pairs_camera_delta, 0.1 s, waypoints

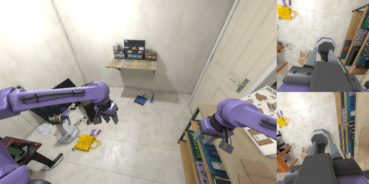R 296 217 440, -8 74 67, 97 20 -11, 40. L -145 157 517, 9 76 64, 97 7 -22, 40. Base. Head 12 38. Camera 1526, 0 -78 -62

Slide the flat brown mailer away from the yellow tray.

R: position x=+0 y=-1 z=+2 rotation rx=-0.1 ry=+0.0 rz=+0.0 | L: position x=+1 y=+0 z=+1 rotation rx=-0.3 ry=-0.7 rz=+0.4 | base forward=+81 left=+0 turn_left=+0.0
